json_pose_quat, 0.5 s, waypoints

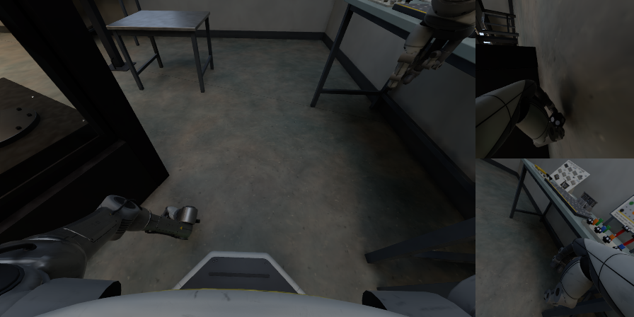R 520 -352 800, 0 0 -100, 57 -82 0, 44, tips 14 20 134, 26 81 136, 7 81 136, -11 44 71. L 432 414 34, -44 63 -65, -87 -47 13, 16, tips 15 -28 134, 17 -72 135, 7 -47 73, -11 -44 64. Base. Camera 130 2 973, 64 2 -77, 3 -100 0
{"right": {"position": [0.520, -0.352, 0.800], "rotation": [0.001, 0.954, 0.300, 0.001], "gripper": 0.044, "thumb": [0.014, 0.020, 0.134], "index": [0.026, 0.081, 0.136], "middle": [0.007, 0.081, 0.136], "ring": [-0.011, 0.044, 0.071]}, "left": {"position": [0.432, 0.414, 0.034], "rotation": [0.161, -0.764, 0.489, 0.389], "gripper": 0.016, "thumb": [0.015, -0.028, 0.134], "index": [0.017, -0.072, 0.135], "middle": [0.007, -0.047, 0.073], "ring": [-0.011, -0.044, 0.064]}, "base": [0.000, 0.000, 0.000]}

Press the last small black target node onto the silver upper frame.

{"right": {"index": [0.026, 0.081, 0.135], "middle": [0.008, 0.081, 0.136]}, "left": {"position": [0.432, 0.414, 0.054], "rotation": [0.160, -0.764, 0.488, 0.391], "gripper": 0.001, "thumb": [0.016, -0.040, 0.131], "index": [0.018, -0.061, 0.132], "middle": [0.007, -0.048, 0.067], "ring": [-0.011, -0.047, 0.060]}}
